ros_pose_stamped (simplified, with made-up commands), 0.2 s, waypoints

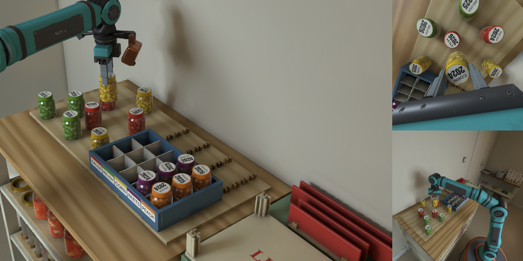R 675 391 203, 0 0 -100, 46 89 0, 49. Camera 371 -1114 946, 32 79 -53, 93 -36 3
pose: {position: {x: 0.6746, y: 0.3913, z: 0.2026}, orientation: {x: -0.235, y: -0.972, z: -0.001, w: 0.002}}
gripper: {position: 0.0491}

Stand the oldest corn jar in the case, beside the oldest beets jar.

pose: {position: {x: 0.6707, y: 0.3171, z: 0.2042}, orientation: {x: -0.235, y: -0.972, z: 0.001, w: 0.000}}
gripper: {position: 0.0391}
